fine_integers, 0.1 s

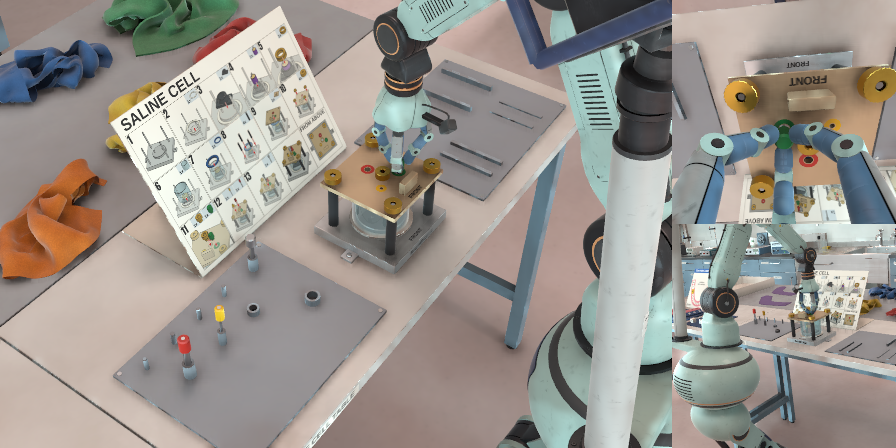R 408 -94 140, 0 -1 -100, 56 83 -1, 12, tips 0 -14 146, 12 7 146, -12 7 147. Base. Camera -181 870 1100, 43 -57 -70, -80 -60 -1
40808,-9437,14009,9248,29996,-118,1236,0,-1409,14604,1230,713,14647,-1246,686,14655,0,0,0

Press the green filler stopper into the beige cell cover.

40807,-9437,13509,9257,29999,-116,19,0,-338,14092,-235,-11,13881,319,-178,13789,-3,10,4
